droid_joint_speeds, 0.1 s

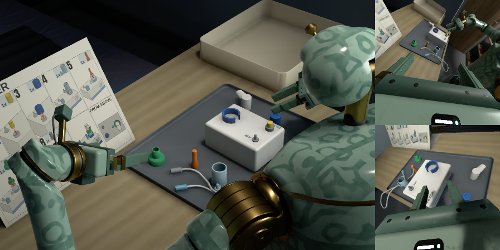R joints 77 66 -67 126 -118 43 -2, 537 -145 129, 50 68 -54, 79 -61 -3, 48. L joints 23 56 44 119 -99 123 -56, 390 348 283, 35 -82 -46, -85 -48 21, 110. Torso joints 193. Base. Camera -493 667 1053, 70 -38 -61, -49 -87 -2

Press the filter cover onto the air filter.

[0.27, -0.23, -0.11, -0.11, -0.50, 0.85, 0.40, 0.57, 0.00, 0.00, 0.00, 0.00, 0.00, 0.00, 0.00, 0.00, 0.000, 0.000, 0.000, 0.00]
